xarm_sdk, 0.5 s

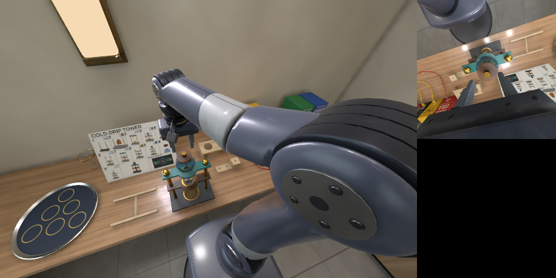R 366 109 415, 4 0 -100, 0 100 0, 53. Base. Camera 17 129 803, 66 -22 -72, -31 -95 0
arm.set_servo_cartesian([366.3, 109.0, 415.3, -179.8, 2.0, 179.9])
arm.set_gripper_position(408)
base.move(0.0, 0.0, 0.0)

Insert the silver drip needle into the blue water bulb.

arm.set_servo_cartesian([341.9, 109.3, 442.9, -179.8, 0.2, 179.9])
arm.set_gripper_position(698)
base.move(-0.1, 0.0, 0.0)
